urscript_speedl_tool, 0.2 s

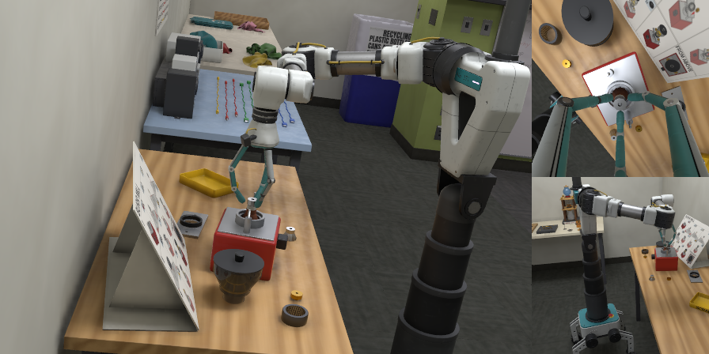R 53 600 1525, 0 100 0, -54 0 84, 33, tips 0 -23 199, 20 12 199, -20 11 199. Base. Camera 772, 5 33 94, 99 -14 0

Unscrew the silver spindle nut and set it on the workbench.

speedl(in_tool([0.000, 0.000, 0.000, 0.00, 0.00, 0.00]), a=5)
rq_move(217)
set_thumb([0.000, 0.015, 0.000])
set_index([-0.016, -0.008, 0.000])
set_middle([0.012, -0.009, 0.000])
set_base([0.000, 0.000, 0.00])
